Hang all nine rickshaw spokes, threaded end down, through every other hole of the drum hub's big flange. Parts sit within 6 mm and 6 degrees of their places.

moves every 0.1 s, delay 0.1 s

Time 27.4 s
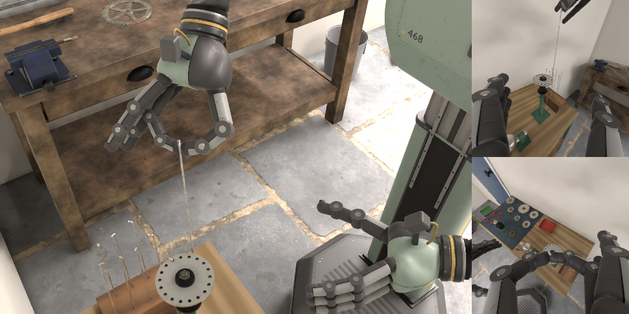C546 R482610358480572434404500528000t500491629i523581644m500505631r477581644e505551482 L531643341404521518519500598126t500576645i523426647m500426647r477426647e666591318

R500499502
R499499502
R498500502
R497501501
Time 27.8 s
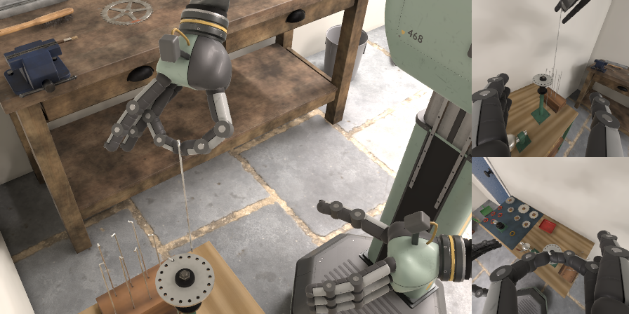C546 R482610358480572434404500529000t500491629i523581644m500505631r477581644e505551482 L531643341404521518519500598126t500576645i523426647m500426647r477426647e666591318

R497504501
R498508502
R500510502
R501510502
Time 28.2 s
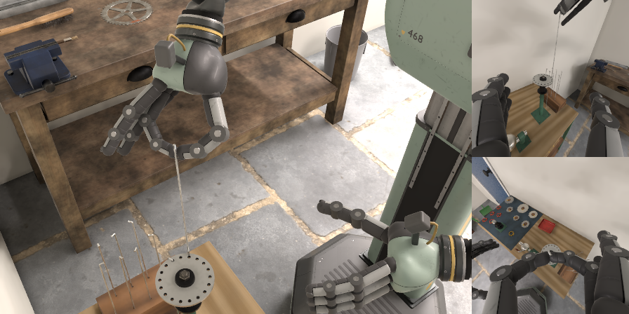C546 R481612358480572434404500529000t500491629i523581644m500505631r477581644e504553482 L531643341404521518519500598126t500576645i523426647m500426647r477426647e666591318

R500507502
R500504502
hold
hold
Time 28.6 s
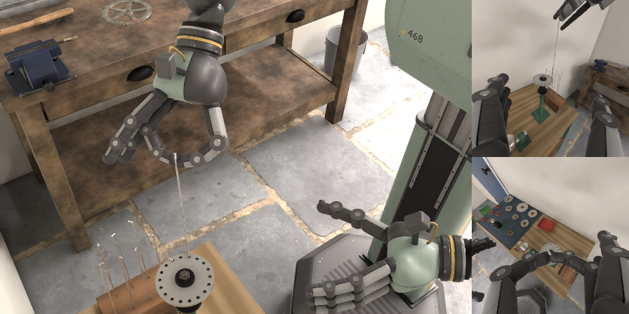C546 R481615358480572434404500529000t500491629i523581644m500505631r477581644e503554482 L531643341404521518519500598126t500576645i523426647m500426647r477426647e666591318

hold
R501503502
R501509502
R500522502
R500535502
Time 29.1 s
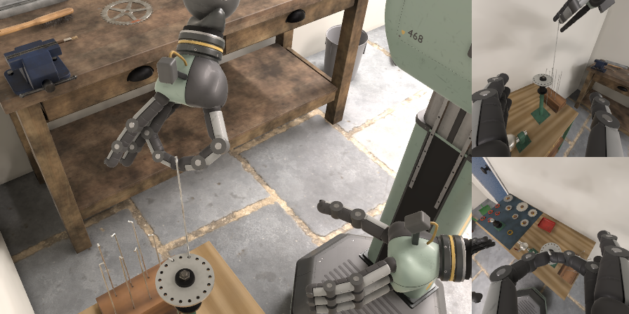C546 R481618358480572434404500528000t500491629i523581644m500505631r477581644e503555482 L531643341404521518519500598126t500576645i523426647m500426647r477426647e666591318

R500545502
R501552502
R501553502
R502554503
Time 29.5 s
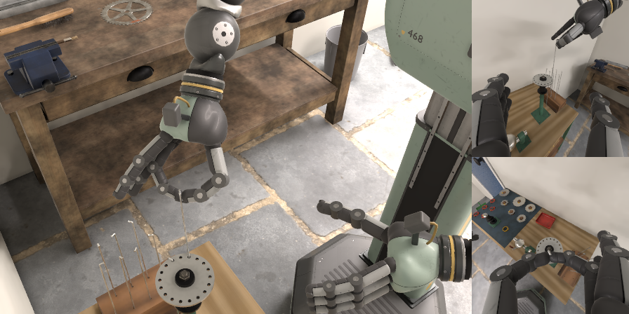C546 R481636358480572434404500528000t500491629i523581644m500505631r477581644e498563480 L531643341404521518519500598126t500576645i523426647m500426647r477426647e666591318

R501548502e492524490
R501539502
R501525502
R500513502
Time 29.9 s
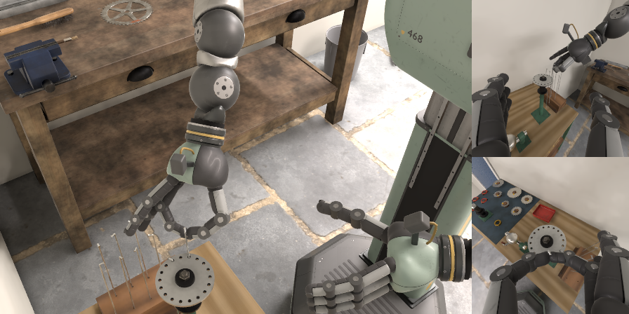C546 R481658358481572434404500528000t500491629i523581644m500505631r477581644e494574476 L531643341404521518519500598126t500576645i523426647m500426647r477426647e666591318

R500504502
hold
hold
hold
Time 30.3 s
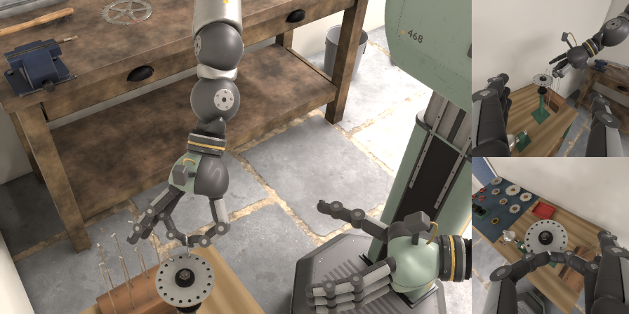C546 R481661358481572434404500528000t500491629i523581644m500505631r477581644e494576476 L531643342404521518519500598126t500576645i523426647m500426647r477426647e666591318

R500503501t500503498m500494497
R500508502t500500501m500499500
R500511502t500499500m500501500
R499510502t500498500i500506497m500504500r500506497
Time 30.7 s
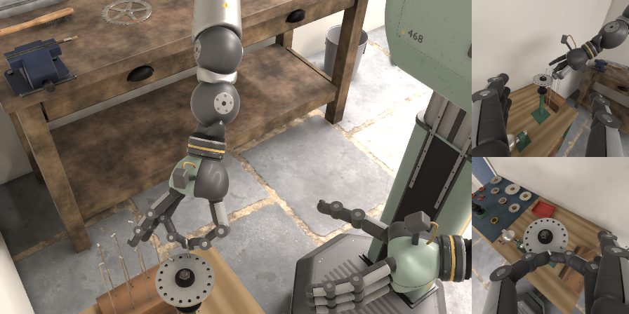C546 R481664359481572434404500528000t500490629i523581644m500505631r477581644e494577475 L531643341404521518519500598126t500576645i523426647m500426647r477426647e666591318

R500506502t500495499i500513492m500507499r500513492
R500502502t500491500i500517489m500510500r500517489
R501500502t500491500i500514490m500509500r500514490
R501497503t500494500i500510492r500510492
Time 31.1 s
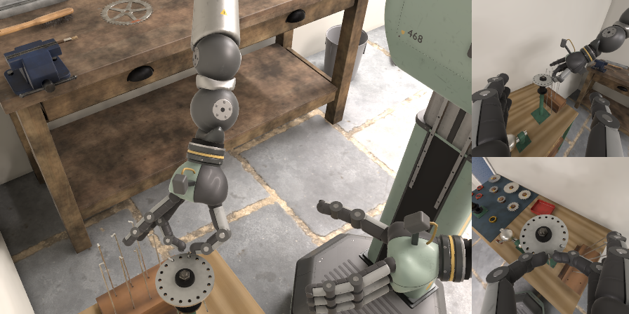C546 R481666359481572434404500528010t500485629i523594636m500512631r477594636e493579475 L531643341404521518519500598126t500576645i523426647m500426647r477426647e666591318

R501490505i500505495r500505495
R501484507500502500500r500504496
R499484508499506500500i500504496
R498489510499511500500i500504496r500504496
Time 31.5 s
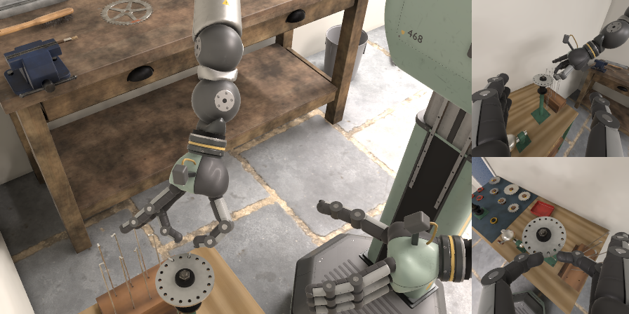C546 R481662360479572434405500531018t500481629i523598633m500517631r477598633e493577477 L531643341404521518519500598126t500576645i523426647m500426647r477426647e666591318

R496494510499515501500i500504496
R495498510499517501500
R494500510499518500500
R493500510499518500500
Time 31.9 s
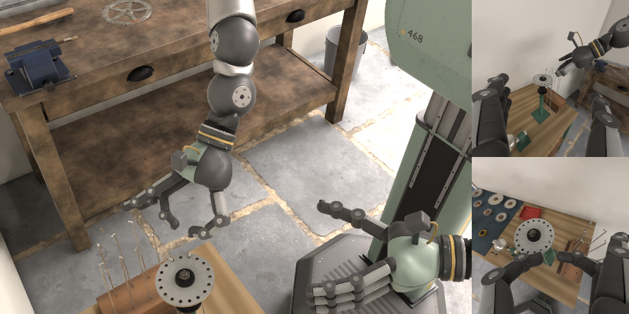C546 R479660364464571439414500551019t500481629i523597634m500517631r477598633e494574476 L531643341404521518519500598126t500576645i523426647m500426647r477426647e666591318

R493501511500518501500r500504496e507497482
R493503512500517501500i500504496e507498482
R492510515499513501500
R489520518499508501500
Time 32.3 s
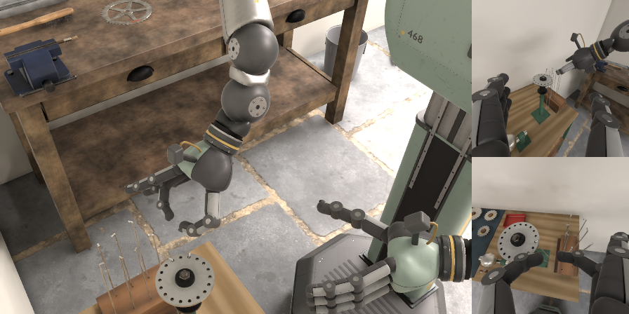C546 R475662370448569450431500572019t500481629i523597634m500517631r477598634e496574470 L532643341404521518519500598126t500576645i523426647m500426647r477426647e666591318

R487528520500504500500r500504496
R486530518i500504497
R487527510
R489521501
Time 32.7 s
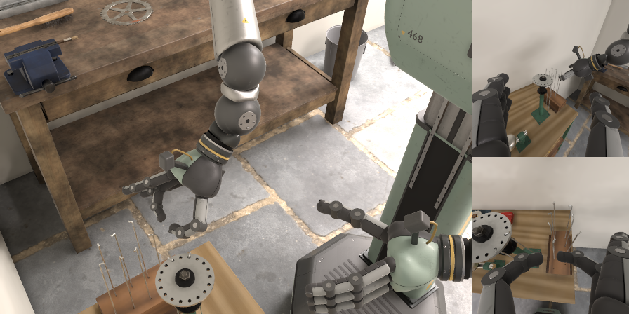C546 R469673376446569452434500575019t500481629i523598634m500517631r477597634e494579472 L531643342404521518519500598126t500576645i523426647m500426647r477426647e666591318

R490513495i500504496
R492507493i500504497r500504497
R495502496
R498501499e499506499
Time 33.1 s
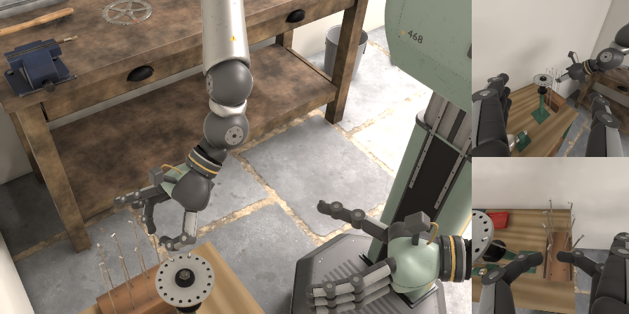C546 R465679373446569452434500575019t500481629i523600631m500517631r477598633e493584471 L531643341404521518518500598126t500576645i523426647m500426647r477426647e666591318

Rr500504496e498507501
hold
Rr500504497
hold
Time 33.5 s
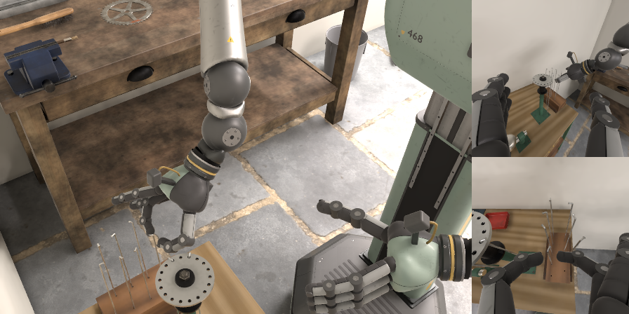C546 R465679373446569452434500575019t500481629i523603629m500517631r477599632e492586471 L531643342404521518519500598126t500576645i523426647m500426647r477426647e666591318

hold
Rr500501499
hold
hold
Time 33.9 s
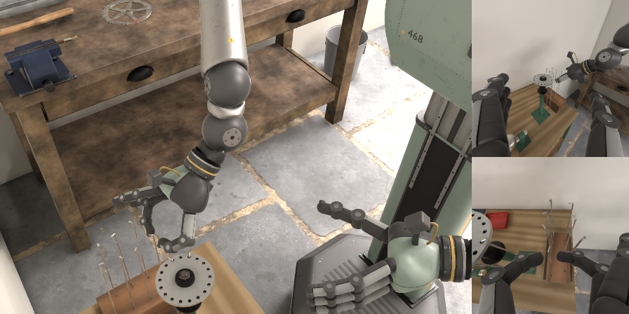C546 R465679373446569452434500575019t500481629i523603629m500517631r477603629e492586471 L531643341404521518519500598126t500576645i523426647m500426647r477426647e666591318

hold
hold
hold
hold
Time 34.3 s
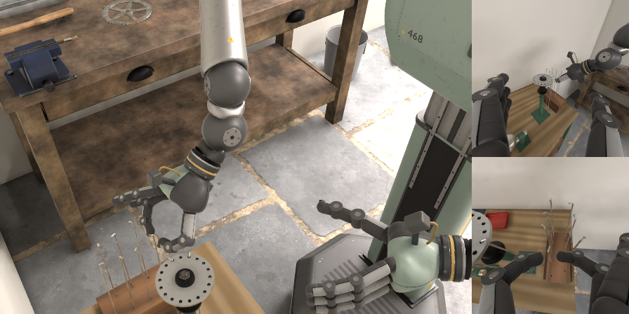C546 R465679373446569452434500575019t500481629i523603629m500517631r477602629e492586471 L531643341404521518519500598126t500576645i523426647m500426647r477426647e666591318

hold
hold
hold
hold
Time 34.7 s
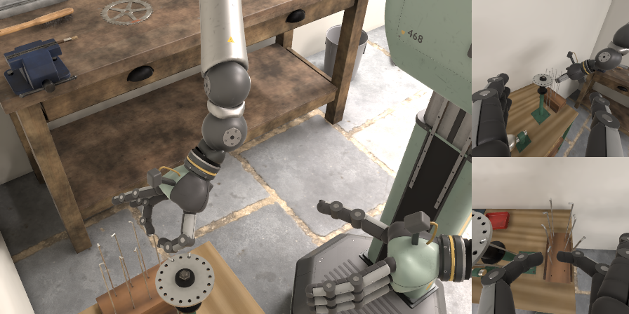C546 R465679373446569452434500575019t500481629i523603629m500517631r477602629e492586471 L531643341404521518519500598126t500576645i523426647m500426647r477426647e666591318

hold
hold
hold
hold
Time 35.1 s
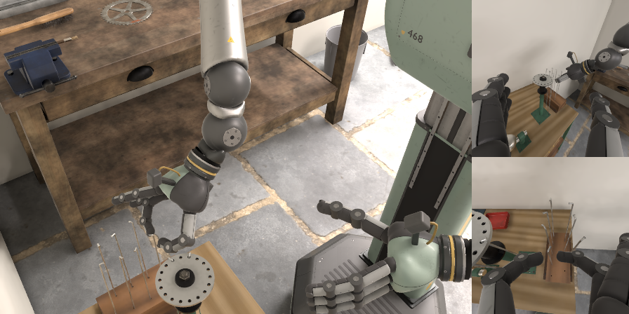C546 R465679373446569452434500575019t500481629i523603629m500517631r477602629e492586471 L531643341404521518519500598126t500576645i523426647m500426647r477426647e666591318

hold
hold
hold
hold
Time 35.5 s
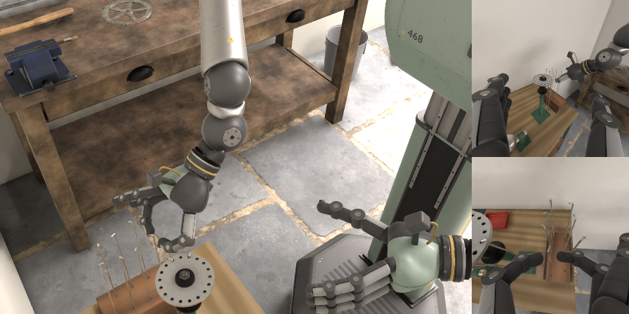C546 R465679373446569452434500575019t500481629i523603629m500517631r477602629e492586471 L531643341404521518519500598126t500576645i523426647m500426647r477426647e666591318

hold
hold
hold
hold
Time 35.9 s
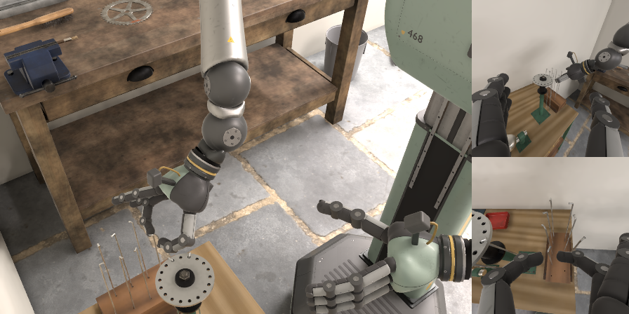C546 R465679373446569452434500575019t500481629i523603629m500517631r477602629e492586471 L531643341404521518519500598126t500576645i523426647m500426647r477426647e666591318

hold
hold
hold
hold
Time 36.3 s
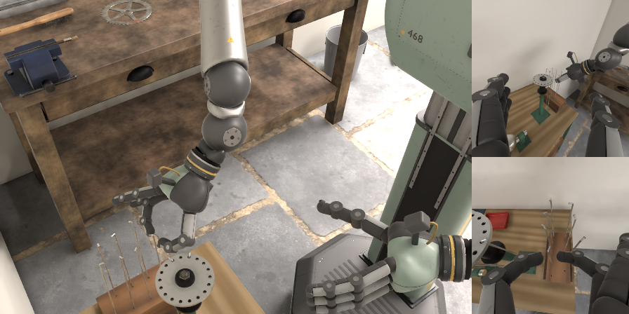C546 R465679373446569452434500575019t500481629i523603629m500517631r477602629e492586471 L531643341404521518519500598126t500576645i523426647m500426647r477426647e666591318

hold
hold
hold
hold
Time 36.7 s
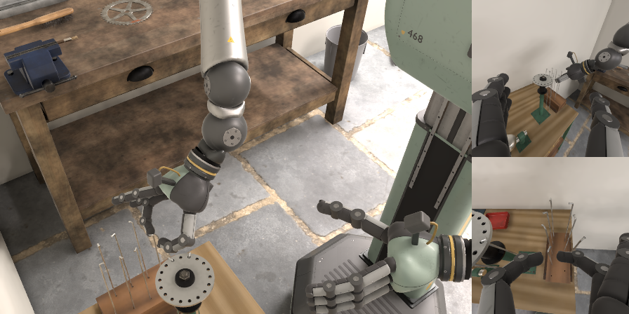C546 R465679373446569452434500575019t500481629i523603629m500517631r477602629e492586471 L531643341404521518519500598126t500576645i523426647m500426647r477426647e666591318

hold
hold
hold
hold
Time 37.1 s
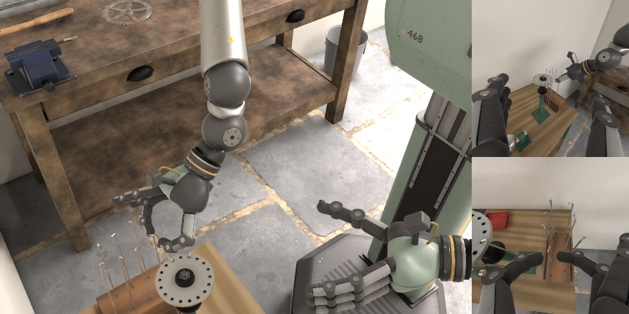C546 R465679373446569452434500575019t500481629i523603629m500517631r477602629e492586471 L531643341404521518519500598126t500576645i523426647m500426647r477426647e666591318

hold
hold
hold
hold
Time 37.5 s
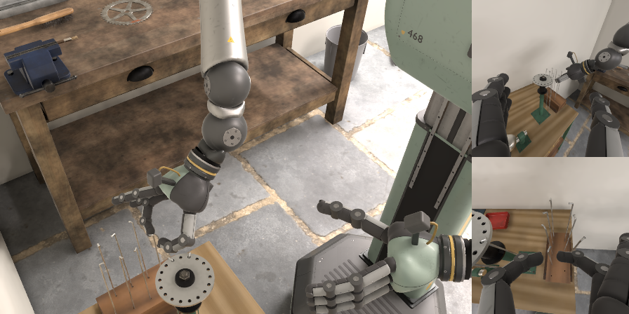C546 R465679373446569452434500575019t500481629i523603629m500517631r477602629e492586471 L531643341404521518519500598126t500576645i523426647m500426647r477426647e666591318

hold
R500499502t500503500m500497500
Rt500505500m500495500
Rt500505500m500495500
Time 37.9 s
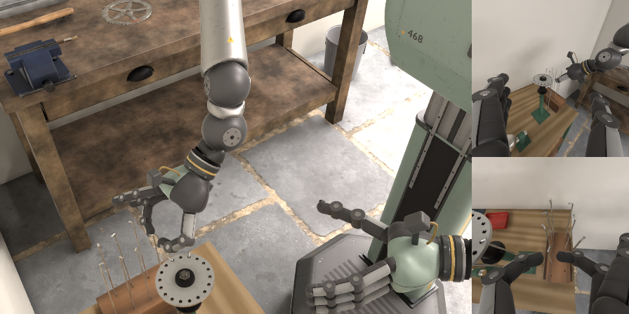C546 R465679373446569452434500575017t500481629i523603629m500516631r477602629e492586471 L531643341404521518519500598126t500576645i523426647m500426647r477426647e666591318

R500499501t500504500m500494500
Rt500504500m500494500
Rm500494500
R500499502t500504500m500494500
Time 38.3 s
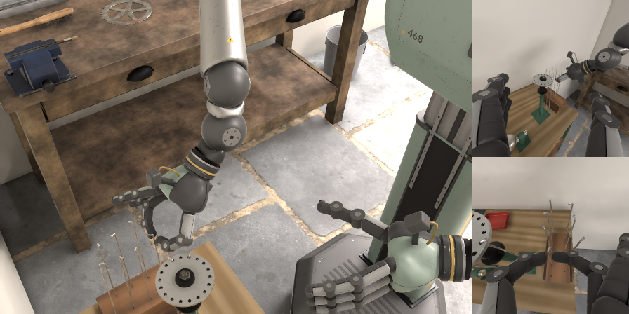C546 R465679373446569452434500575005t500486629i523603629m500509631r477602629e492586471 L531643341404521518519500598126t500576645i523426647m500426647r477426647e666591318

Rt500504500
Rt500504500
Rt500505499
Rt500505499
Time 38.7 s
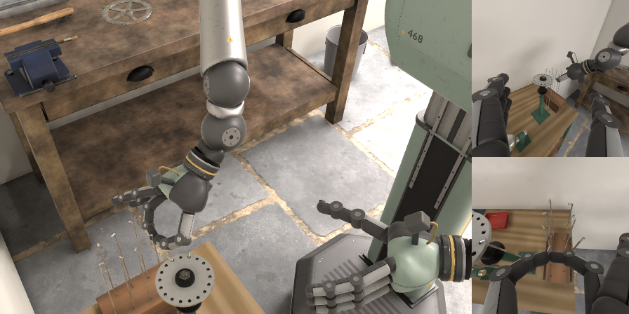C546 R464679373446569452434500575000t500490629i523603629m500505631r477602629e492586471 L531643341404521518519500598126t500576645i523426647m500426647r477426647e666591318

R501498501t500502498i500499501m500495497r500499501
R501495501t500503497i500494505m500491494r500495504
R500490501t500505496m500487492r500494505
R500479502i500494505m500488492r500494505
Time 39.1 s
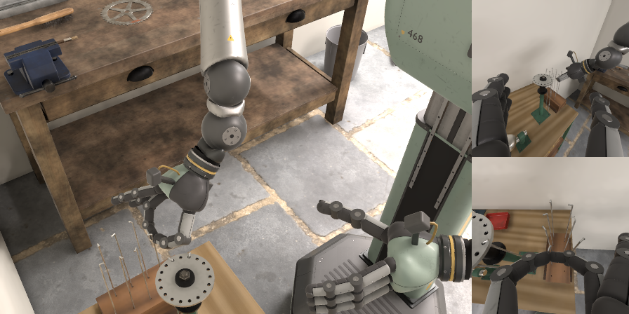C546 R465678373446569452434500575000t500491629i523600631m500505631r477600631e492586471 L531643341404521518519500598126t500576645i523426647m500426647r477426647e666591318

R500466502t500506496i500494505r500494505
R501457502i500494505r500494505
R501453502i500493505r500493505
R501452502i500493505r500494504
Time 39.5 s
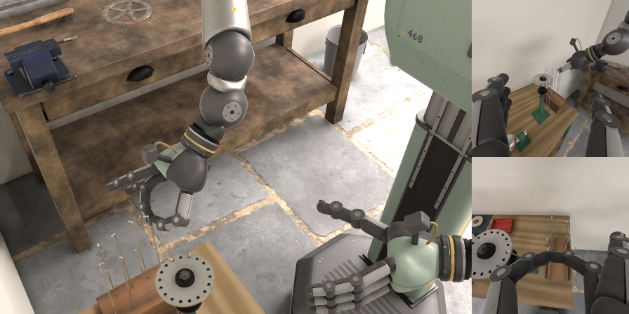C546 R465663373446569452434500575000t500490629i523594637m500504631r477593637e493578474 L531643342404521518519500598126t500576645i523426647m500426647r477426647e666591318

R500453501500500501500i500496503e508475506
R500451501i500496502r500496502e509475506
R501452501i500499501r500496502e509477506
R501453499e510479504
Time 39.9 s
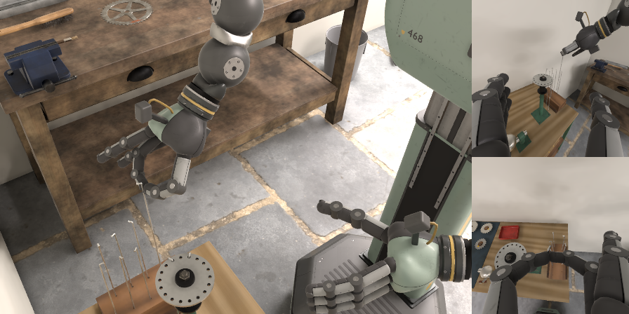C546 R465642373446569452434500575000t500490629i523587641m500504631r477587641e497567478 L531643341404521518519500598126t500576645i523426647m500426647r477426647e666591318

R502453496499500501500i500498501r500495502
R504452487i500499500r500495502
R506454479
R509458469i500498501r500496502
